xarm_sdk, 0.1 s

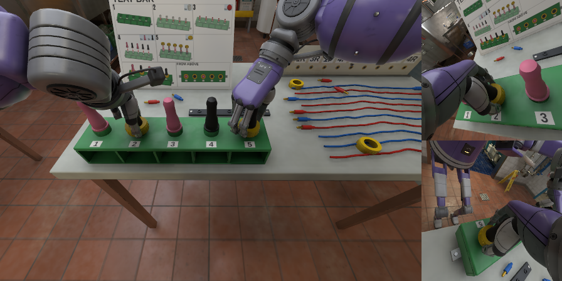R 477 -91 891, -1 -1 -100, -67 75 0, 44, tips 15 16 124, 24 74 125, 6 75 125, -10 40 61. L 479 179 890, 0 0 -100, -91 -41 0, 44, tips 14 -18 124, 24 -77 125, 6 -77 125, -10 -40 60. Base. Head 0 50. Camera 198 1 1167, 64 0 -77, 0 -100 0
right.set_servo_cartesian([477.2, -90.7, 890.7, -179.9, -0.6, -138.2])
right.set_gripper_position(386)
right.move_thumb(14.7, 15.7, 124.2)
right.move_index(24.3, 73.7, 125.3)
right.move_middle(6.4, 74.9, 124.9)
right.move_ring(-9.9, 40.4, 60.8)
left.set_servo_cartesian([479.0, 178.9, 890.4, 180.0, 0.2, -65.7])
left.set_gripper_position(391)
left.move_thumb(14.3, -17.8, 124.2)
left.move_index(23.8, -76.8, 125.2)
left.move_middle(5.9, -77.1, 125.2)
left.move_ring(-9.7, -40.1, 59.7)
base.move(0.0, 0.0, 0.0)
head.move(0.0, 50.1)

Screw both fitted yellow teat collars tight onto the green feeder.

right.set_servo_cartesian([478.2, -91.6, 891.7, -179.7, -0.1, -167.2])
right.set_gripper_position(257)
right.move_thumb(16.7, 38.6, 119.3)
right.move_index(22.4, 60.0, 122.4)
right.move_middle(6.1, 62.2, 121.1)
right.move_ring(-9.9, 40.4, 58.6)
left.set_servo_cartesian([479.0, 176.9, 889.4, 180.0, 0.2, -94.7])
left.set_gripper_position(257)
left.move_thumb(17.0, -40.7, 119.2)
left.move_index(22.7, -64.4, 123.3)
left.move_middle(6.1, -65.4, 122.6)
left.move_ring(-9.8, -41.1, 56.7)
base.move(0.0, -0.2, 0.0)
